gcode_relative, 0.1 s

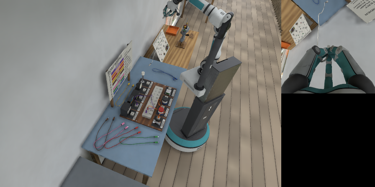R 536 199 1484, 43 21 -88, 70 53 47, 0, tips 0 -8 145, 7 -2 144, 5 6 144, -3 8 144, -8 -4 145. Base. Camera -698 1191 2196, 55 -35 -76, -49 -87 4

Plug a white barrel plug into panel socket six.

G91 G1 X0.0 Y0.0 Z0.0 A0.0 B0.0 C0.0 S19.2
